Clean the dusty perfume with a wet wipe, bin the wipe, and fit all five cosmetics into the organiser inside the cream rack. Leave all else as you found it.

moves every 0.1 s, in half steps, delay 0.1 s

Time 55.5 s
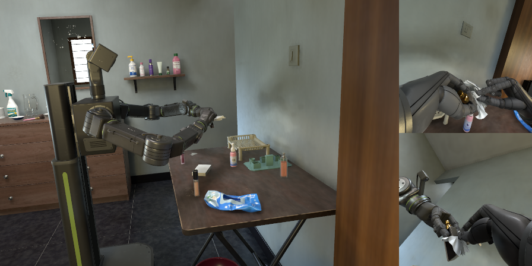C512 R511566615538534586527407525000t513534605i514545606m505536558r492535551l482534546e460571502 L511569622518547413404528496014t512476604i520450605m506449605r491464547l482465543e424568706

R487494511
R494510490
R500516478e489508486
R505516478
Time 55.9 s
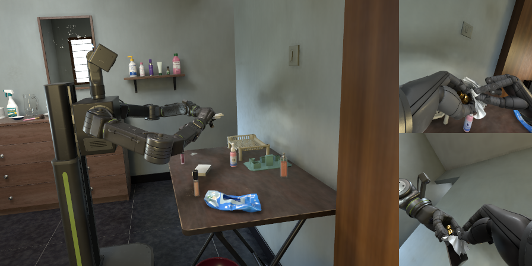C512 R509565616538534586526407525000t513534605i514545606m505536558r492535551l482534546e461570503 L511569622518546413404528496014t511476604i520450605m506449605r491464547l482465543e424569706

R506510485
hold
hold
Lt503481494i499509497
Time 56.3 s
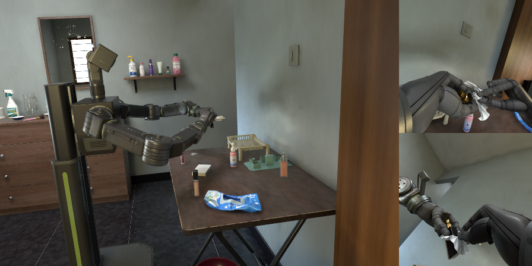C512 R510567613538534586527407525000t513534605i514545606m505536558r492535551l482534546e460571501 L511569622518546413404528496014t512476604i520450605m506449605r491464547l482465543e424569706

hold
hold
hold
hold
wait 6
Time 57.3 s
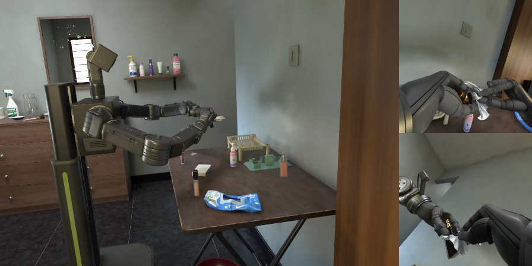C512 R510567613538534586527407525000t513534605i514545606m505536558r492535551l482534546e460571501 L511569622518546413404528496014t512476604i520450606m506449605r491464547l482465543e424569706

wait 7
R496498498 L495496497505500491500
R498498495502500501500 L493496496509502482500
R497498489 L488494496514504473500
R497498487503502504500 L488494496517506466500
R496496487503502504500 L487494495521506464500
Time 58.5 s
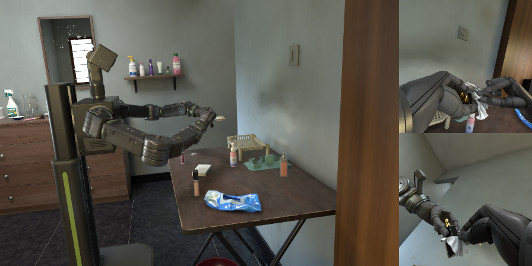C512 R510567613537534586527407525000t513534605i514545606m505536558r492535551l482534546e459571500 L510569622521549415407537498014t512476604i520450606m506449605r491464547l482465543e423569707

R495496488503502504500 L487494495522506462500
R494498490504500502500 L484494496522506462500
R494500490504500502500 L484496496520506461500
R494500490504500502500 L485498494520506461500
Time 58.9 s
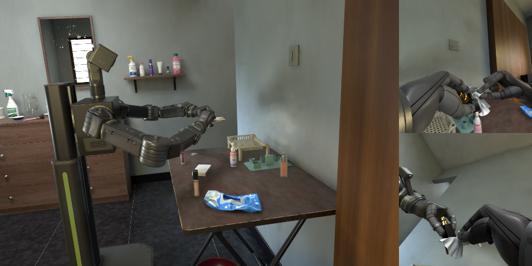C512 R510567610538533587529407523000t513534605i514545606m505536558r492535551l482534546e458571499 L508568621530554421418557508014t512476604i520450606m506449605r491464547l482465543e422570708

R493500492503502504500 L487498495522506462500
R492500494503502504500 L487496495522506462500
R493500496503500504500 L486496497522506462500
R492500498504500502500 L484498496520506461500
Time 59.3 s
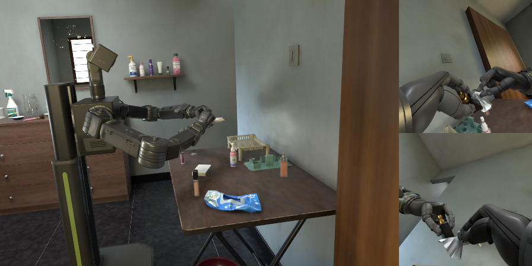C512 R509567609538532587531407521000t513534605i514545606m505536558r492535551l482534546e457572497 L507568621541556427434573519014t513476604i520450606m506449605r491464547l482465543e420571708

R492502498504500502500 L486500497519506463500
R494502499504502502500 L487502495521506464500
R493502501503502504500 L487502495522506462500
R494500503503502504500 L486502497522506462500
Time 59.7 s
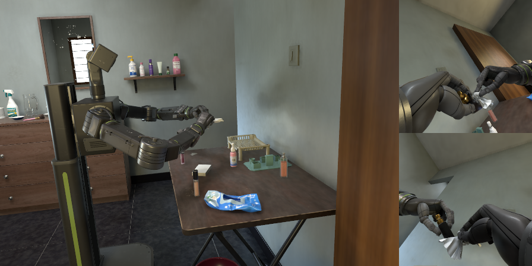C512 R508567609537531588533407519000t513534605i514545606m505536558r492535551l482534546e457573497 L505568621551554433454583531014t513476604i520450606m506449605r491464547l482465543e419571709

R494500503503500504500 L486502497522506462500
R495500506504500502500 L488502498522506462500
R495498506504500502500 L488502498522506462500
R495498509504502502500 L488502498520506461500
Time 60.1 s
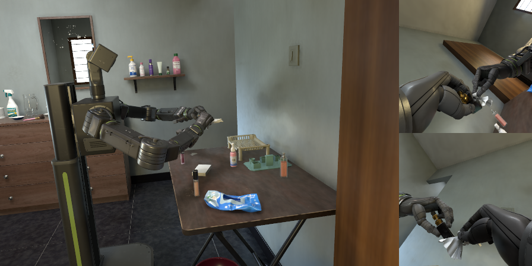C512 R508568609537530588535408517000t513534605i514545606m505536558r492535551l482534546e457573498 L503568620561549438476586544014t513476604i520450606m506449605r491464547l482465543e418571710

R495496509503502504500 L488502498520506461500
R494496511503500504500 L489504499521506464500
R494494511503500504500 L489504499521506464500
R494492512504500502500 L491504500522506462500
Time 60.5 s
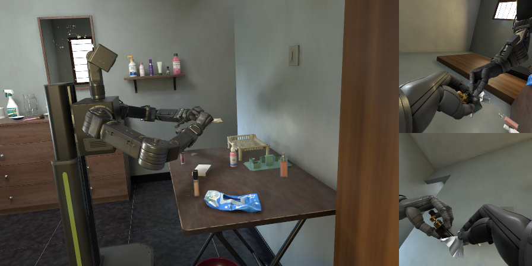C512 R507567611537529588537408515000t513534605i514545606m505536558r492535551l482534546e457574499 L502569621570541442498583556014t513476604i520450606m506449605r491464547l482465543e417571710

R493490514504502502500 L491504500522506462500
R494490512504502502500 L494504499519506467500t501481494m499509497
R496490512 L494502499516504474500
R499488515502500501500 L494500499508502484500
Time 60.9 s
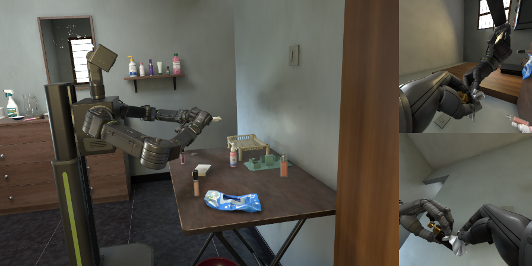C512 R506566613537528588538408513000t513534605i514545606m505536558r492535551l482534546e459574501 L501569621577532444518573566014t513476604i520450606m506449605r491464547l482465543e417570710

R503484520e516486517
R502486517e514488516
L498498499
hold
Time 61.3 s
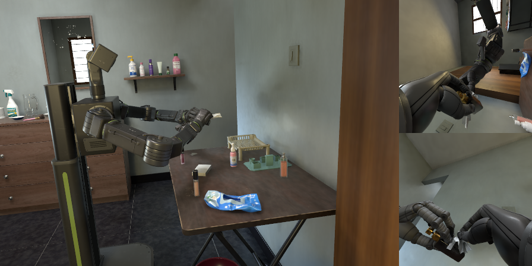C512 R507564616537527589539409512000t513534605i514545606m505536558r492535551l482534546e461572503 L500569621578528445524569569014t513476604i520450606m505450606r491464547l482465543e417571710

hold
hold
hold
hold
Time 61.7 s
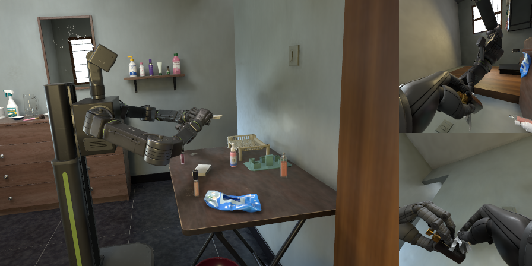C512 R507564617537527589539409512000t513534605i514545606m505536558r492535551l482534546e461572503 L500569621578528444524569568014t513476604i520450606m505450606r491464547l482465543e417571710

R496500498
R490506493 L498498499501500498500
R484514487
R485520481
R490522481
